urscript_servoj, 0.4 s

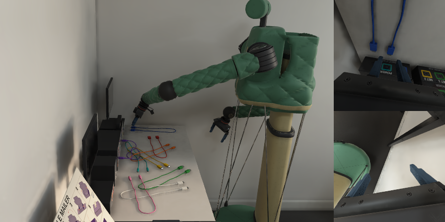R joints -48 9 -12 135 -17 -70 150, 246 -226 -5, 33 -15 -93, 68 -65 34, 110. L joints 68 4 -102 69 45 -66 87, 855 -180 60, 44 4 -90, -11 99 -1, 37. Torso joints 871. Base. Camera 413 2043 889, 9 -95 -31, -99 -11 4
servoj([-0.8436, 0.1624, -0.2053, 2.3644, -0.2976, -1.2265, 2.6259]) # right
rq_move(0) # right
servoj([1.1878, 0.0631, -1.7827, 1.2005, 0.7916, -1.1528, 1.5271]) # left
rq_move(170) # left
set_torso([0.871])
set_base([0.000, 0.000, 0.0000])

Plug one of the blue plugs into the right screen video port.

servoj([-0.8433, 0.1622, -0.2055, 2.3631, -0.2982, -1.2256, 2.6262]) # right
servoj([1.1468, 0.0345, -1.8064, 1.1217, 0.7736, -1.0974, 1.5228]) # left
set_base([0.000, 0.000, -0.0001])
